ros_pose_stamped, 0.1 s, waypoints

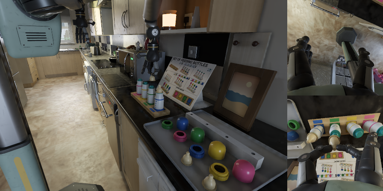R 565 -161 1116, 0 1 -100, 26 97 1, 7, tips 0 -15 128, 23 90 140, 0 10 130, -23 90 140. L 364 319 1299, 0 1 -100, 0 -100 -1, 126, tips 0 76 145, 23 -74 147, 0 -74 147, -23 -74 147. Base. Camera -18 -794 1331, 59 72 -37, 77 -63 0
right_pose: {position: {x: 0.5649, y: -0.1613, z: 1.1161}, orientation: {x: 0.132, y: 0.991, z: 0.003, w: 0.001}}
right_gripper: {position: 0.0075}
right_thumb: {thumb_x: 0.0000, thumb_y: -0.0153, thumb_z: 0.1282}
right_index: {index_x: 0.0230, index_y: 0.0896, index_z: 0.1395}
right_middle: {middle_x: 0.0000, middle_y: 0.0099, middle_z: 0.1300}
right_ring: {ring_x: -0.0230, ring_y: 0.0896, ring_z: 0.1396}
left_pose: {position: {x: 0.3639, y: 0.3195, z: 1.2995}, orientation: {x: -1.000, y: 0.000, z: -0.001, w: 0.003}}
left_gripper: {position: 0.1261}
left_thumb: {thumb_x: 0.0000, thumb_y: 0.0757, thumb_z: 0.1449}
left_index: {index_x: 0.0230, index_y: -0.0741, index_z: 0.1465}
left_middle: {middle_x: 0.0000, middle_y: -0.0741, middle_z: 0.1465}
left_ring: {ring_x: -0.0230, ring_y: -0.0741, ring_z: 0.1465}
base: {forward: 0.0000, left: 0.0000, turn_left: 0.000}

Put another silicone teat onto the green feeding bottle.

right_pose: {position: {x: 0.5650, y: -0.1586, z: 1.0927}, orientation: {x: 0.132, y: 0.991, z: -0.003, w: -0.004}}
right_gripper: {position: 0.0000}
right_thumb: {thumb_x: 0.0000, thumb_y: -0.0133, thumb_z: 0.1273}
right_index: {index_x: 0.0230, index_y: 0.0932, index_z: 0.1364}
right_middle: {middle_x: 0.0000, middle_y: 0.0071, middle_z: 0.1284}
right_ring: {ring_x: -0.0230, ring_y: 0.0933, ring_z: 0.1367}
left_pose: {position: {x: 0.3642, y: 0.3196, z: 1.2993}, orientation: {x: -1.000, y: 0.000, z: 0.001, w: 0.000}}
base: {forward: 0.0000, left: 0.0002, turn_left: 0.000}
